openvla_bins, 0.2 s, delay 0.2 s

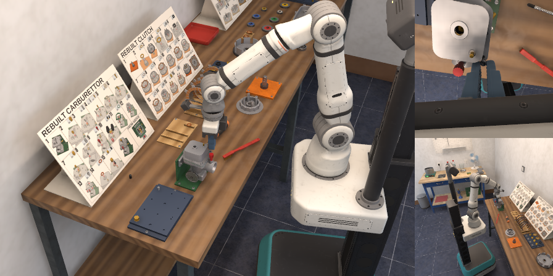R 15 20 1679, -1 75 66, 17 -65 74, 8. Base. Camera 2119, 0 -75 -66

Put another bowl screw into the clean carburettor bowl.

128 130 130 128 128 128 12 128 128 128
